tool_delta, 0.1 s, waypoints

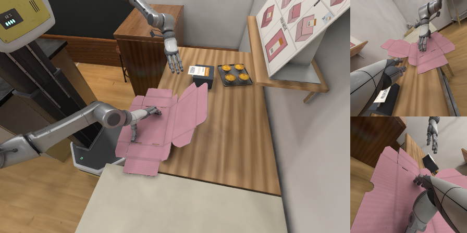R -164 664 412, 21 97 -13, 58 -2 81, 104, tips 6 -40 114, 25 141 112, 6 143 112, -11 143 109. L -37 580 773, 7 98 -16, -24 18 95, 39, tips 30 -104 101, 29 -155 104, 5 -165 110, -19 -156 105. Base. Camera 1478, -2 81 58, 100 3 0

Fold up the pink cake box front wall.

R503498506501501500500t500501501i503495504m501499501r500500500 L506506495500503496501t500500500i501500500m500500500r500500500 B500500500
